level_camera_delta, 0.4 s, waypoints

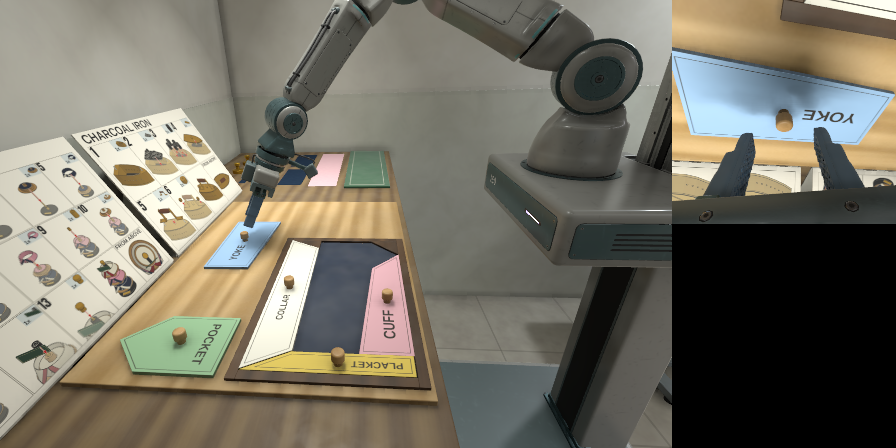R -197 297 692, -42 90 -8, 17 -1 -98, 50. Base. Camera 369, -1 42 91, 100 3 0

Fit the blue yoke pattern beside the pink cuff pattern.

R481540495500500500500 B500500500
